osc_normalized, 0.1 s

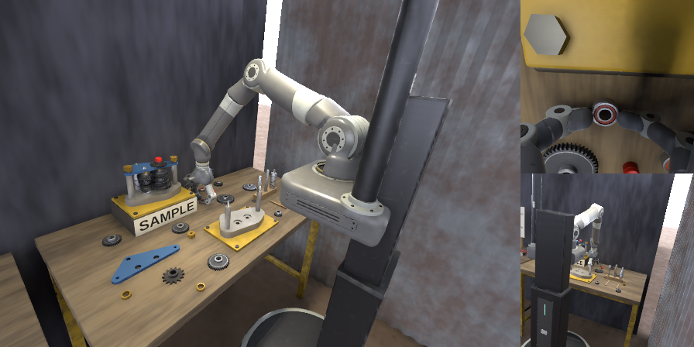R 664 27 13, 0 0 -100, 100 1 0, 27, tips 0 -28 158, 30 114 165, 0 22 160, -30 114 165. Base. Camera -159 665 589, 56 -74 -37, -77 -63 9

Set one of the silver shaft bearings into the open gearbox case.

[0.000, 0.000, 0.019, 0.000, 0.000, 0.000, 0.84, 0.000, 0.007, 0.001, 0.000, -0.026, 0.014, 0.000, -0.006, 0.000, 0.000, -0.026, 0.014, 0.000, 0.000, 0.000]
